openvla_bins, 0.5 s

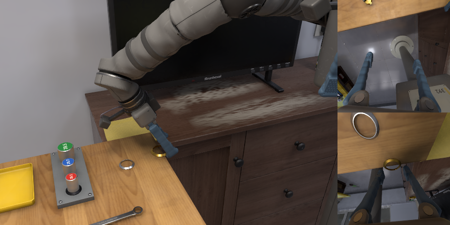R -8 83 922, 46 67 59, -35 -47 81, 60. L 266 -1 504, 0 86 51, 0 -51 86, 124. Camera 561, 0 -86 -51

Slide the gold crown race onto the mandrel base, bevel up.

127 136 133 128 128 128 122 128 128 128 128 128 128 255
